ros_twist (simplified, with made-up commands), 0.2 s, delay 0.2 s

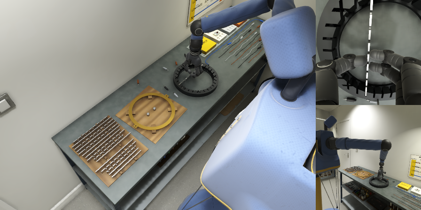R 651 -511 35, 0 1 -100, -100 4 0, 3, tips 0 -14 159, 15 12 160, -15 12 160. Camera 45 555 1233, 40 -47 -79, -76 -65 0

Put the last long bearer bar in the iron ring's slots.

twist: {linear: {x: 0.008, y: 0.184, z: 0.077}, angular: {x: 0.00, y: 0.00, z: 0.00}}
gripper: {position: 0.003}
thumb: {thumb_x: 0.000, thumb_y: 0.000, thumb_z: 0.000}
index: {index_x: 0.000, index_y: 0.000, index_z: 0.000}
middle: {middle_x: 0.000, middle_y: 0.000, middle_z: 0.000}
